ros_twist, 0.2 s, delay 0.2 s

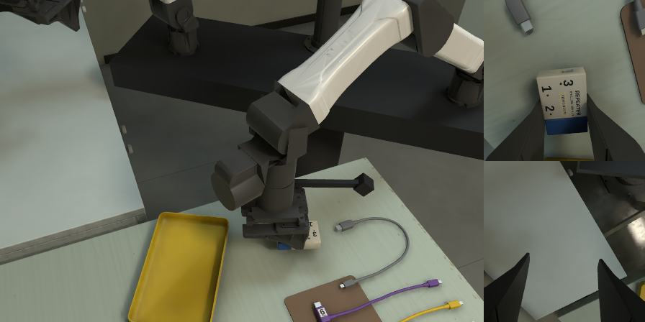R 268 -448 249, -3 -1 -100, 0 100 -1, 75. L 440 58 36, -1 0 -100, 94 34 -1, 44. Camera 930 117 690, -67 -22 -71, -30 95 0

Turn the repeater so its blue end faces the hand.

right_twist: {linear: {x: 0.000, y: 0.000, z: 0.000}, angular: {x: 0.00, y: 0.00, z: 0.00}}
right_gripper: {position: 0.075}
left_twist: {linear: {x: 0.000, y: 0.000, z: -0.005}, angular: {x: 0.01, y: -0.06, z: -0.02}}
left_gripper: {position: 0.034}
